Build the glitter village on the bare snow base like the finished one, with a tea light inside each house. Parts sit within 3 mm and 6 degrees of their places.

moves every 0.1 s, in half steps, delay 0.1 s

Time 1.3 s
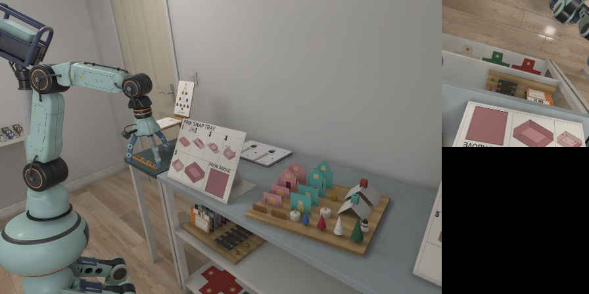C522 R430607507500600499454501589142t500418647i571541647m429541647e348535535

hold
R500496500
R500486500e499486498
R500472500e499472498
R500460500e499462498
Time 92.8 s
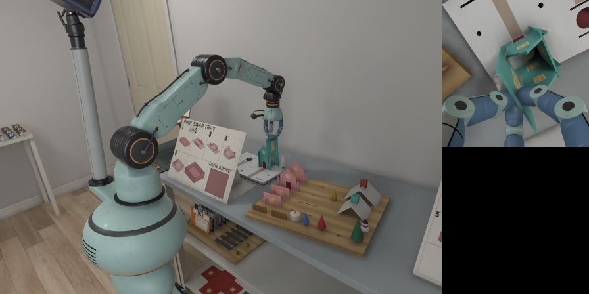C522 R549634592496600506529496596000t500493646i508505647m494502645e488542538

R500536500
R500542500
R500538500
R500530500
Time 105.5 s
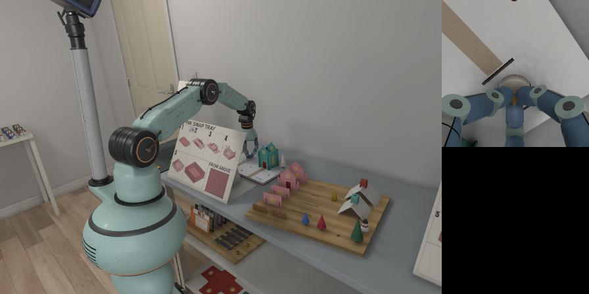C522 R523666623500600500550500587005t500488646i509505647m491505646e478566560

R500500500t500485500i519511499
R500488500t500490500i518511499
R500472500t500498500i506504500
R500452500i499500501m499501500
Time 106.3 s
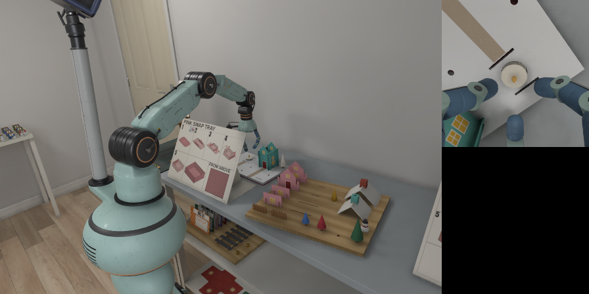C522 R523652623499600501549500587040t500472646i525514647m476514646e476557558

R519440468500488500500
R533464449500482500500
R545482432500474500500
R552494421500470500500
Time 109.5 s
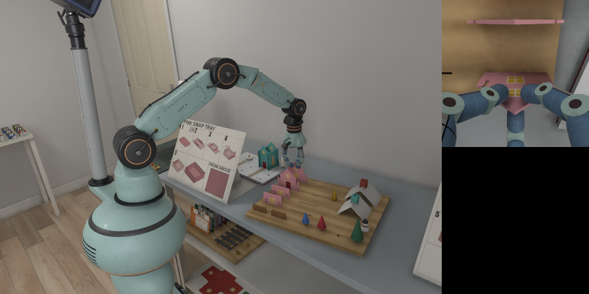C522 R567651554502600500462501593014t500485646i512507647m487508646e498544523

Rt500504500i495497499m504497500
Rt500504500i495497499m504498500
Rt500504501i499500500m501500500
Rt500505500
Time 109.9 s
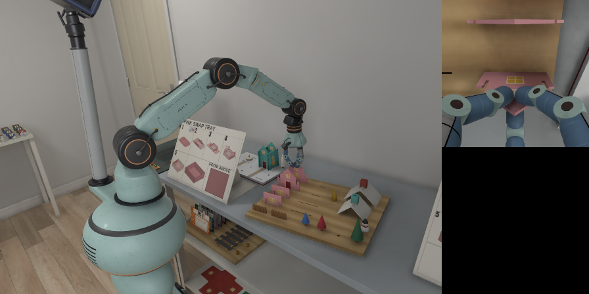C522 R567651554502600500462501593005t500489647i508504647m490506647e498544523

Rt500506499m500500499
R501500502t500503498i495497497m505497497
R501498504t500505496i490494494m511493494
R503496503t500509495i485491491m516491491
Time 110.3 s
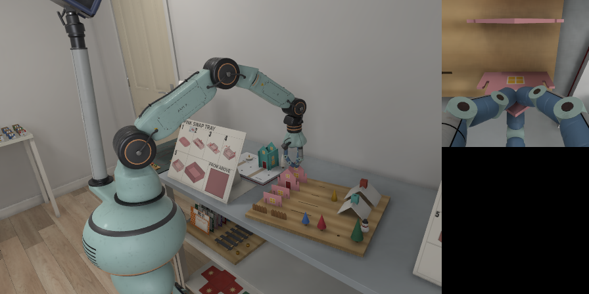C522 R567651555502600500462501593002t500493647i507504647m490506647e498544523

R503488501t500510494i486492491
R500476500
R500464500
R500460500
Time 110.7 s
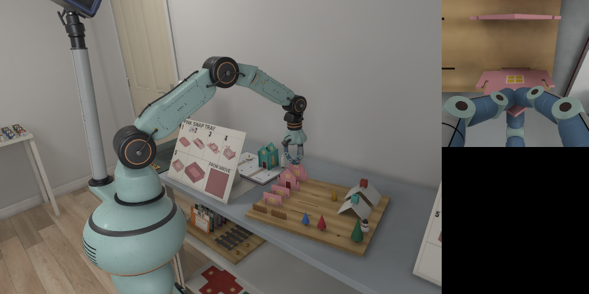C522 R567647555502600500462501593000t500493646i506503646m491505646e497543523

R500474500
hold
hold
hold
R497476503
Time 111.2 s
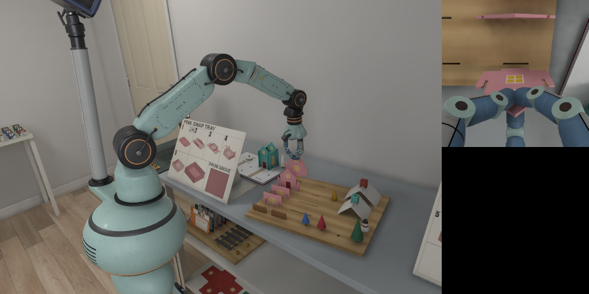C522 R567643555502600500462501593000t500493646i506503646m491505646e496541523

R495452510
R484436528500502500500
R474434547501504502500
R463444567501506502500
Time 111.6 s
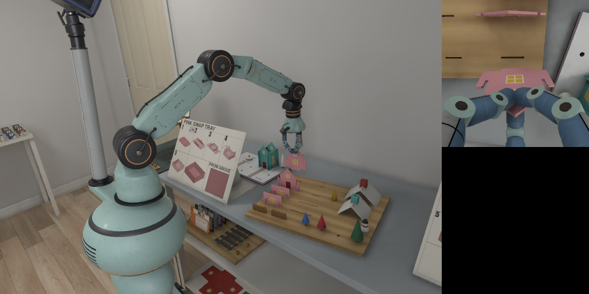C522 R565634558502600500463501593000t500493646i506503646m491505646e493537523

R457460580500508500500
R453476585500508500500
R451482588500508500500
R450490591501508502500
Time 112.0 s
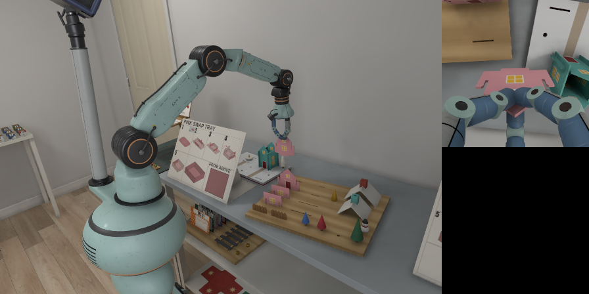C522 R557625574502600500468500595000t500493646i506503646m491505646e487534529

R451494588501508502500
R450496589502508499500
R450496589502506499500
R450498591501506502500
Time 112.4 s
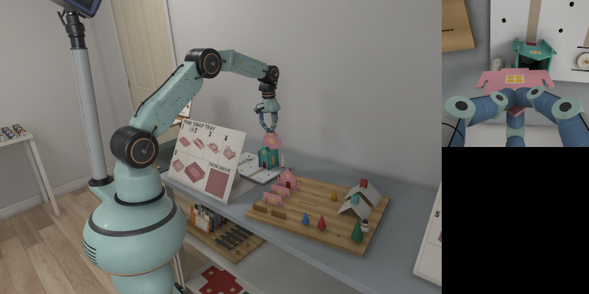C522 R546623593502600500474500597000t500493646i506503646m491505646e482537538

R451504588501508502500
R453516585502508499500
R454530583502508499500
R459552573
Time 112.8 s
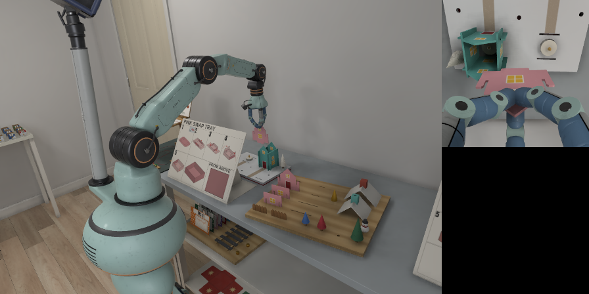C522 R535624613501600500479500598000t500493646i506503646m491505646e479544548

R467568560500504500500
R479578539502504499500
R488582521
R494564508
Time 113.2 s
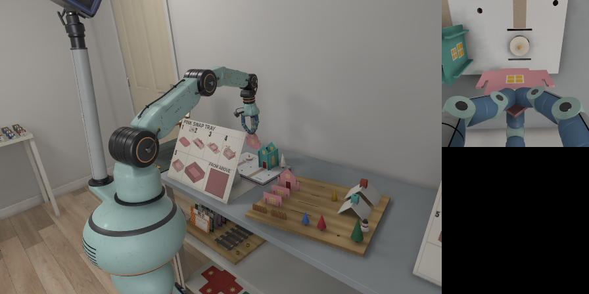C522 R528638626502600500483500599000t500493646i506503646m491505646e477557557

R497544503
R500520500
R500508500
hold
